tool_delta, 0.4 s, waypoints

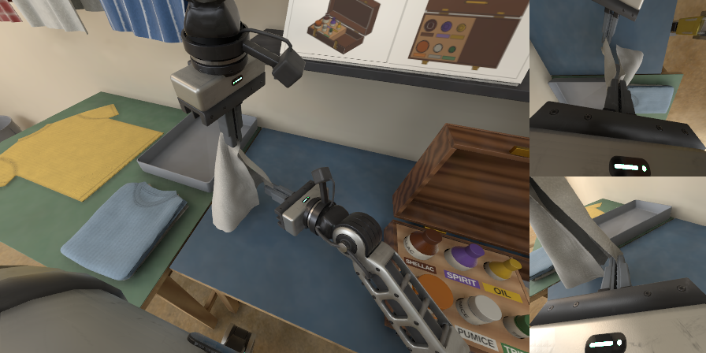R 15 377 300, -65 29 70, 73 0 69, 2. L -52 205 273, -1 99 14, -62 10 -78, 2. Base. Head 20 48. Camera 495, 0 74 67, 100 0 0

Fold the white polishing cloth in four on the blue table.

R517502475507494497498 L492503488500500533498 B500500500
